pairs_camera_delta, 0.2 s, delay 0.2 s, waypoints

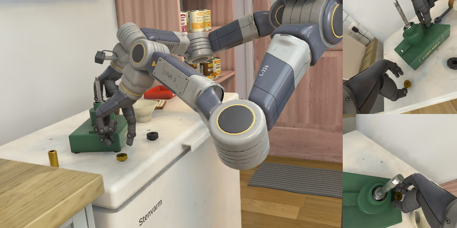R -192 -18 1132, 8 96 27, -80 -10 59, 22, tips 15 26 125, 24 62 126, 6 64 126, -10 40 66, -22 39 59. L -130 65 921, 9 96 27, 94 1 -35, 38, tips 15 -20 124, 24 -73 125, 7 -74 125, -10 -41 66, -21 -39 59. Base. Camera 1208, -8 -96 -27

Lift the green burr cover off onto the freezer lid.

R: position x=+1 y=+0 z=+1 rotation rx=-3.9 ry=-46.3 rz=-13.5 grip=-17 thumb thumb_x=+1 thumb_y=+16 thumb_z=-4 index index_x=-2 index_y=-5 index_z=-3 middle middle_x=+0 middle_y=-9 middle_z=-2 ring ring_x=+0 ring_y=+0 ring_z=-3 little little_x=+1 little_y=+1 little_z=-3 | L: position x=+0 y=+0 z=+1 rotation rx=-0.1 ry=-0.8 rz=-0.3 grip=+1 thumb thumb_x=+0 thumb_y=+0 thumb_z=+0 index index_x=+0 index_y=+0 index_z=+0 middle middle_x=+0 middle_y=+0 middle_z=+0 ring ring_x=+0 ring_y=+0 ring_z=+0 little little_x=-1 little_y=+0 little_z=-1 | base forward=+0 left=+0 turn_left=+0.0
